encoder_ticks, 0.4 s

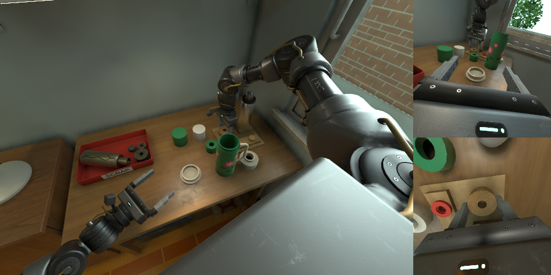R joints 92 42 -127 77 -56 9 -138, 559 -432 38, 0 0 -100, 100 -9 0, 62. L joints 44 35 -98 111 18 4 -137, 410 -42 130, 26 -97 0, -97 -26 0, 102. Torso joints 748. Base. Camera 116 -42 661, 55 -35 -76, -54 -84 0
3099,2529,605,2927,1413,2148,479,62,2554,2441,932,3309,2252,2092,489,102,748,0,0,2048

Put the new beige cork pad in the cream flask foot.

3118,2535,607,2943,1398,2149,484,54,2554,2441,932,3310,2253,2092,488,102,749,0,0,2048
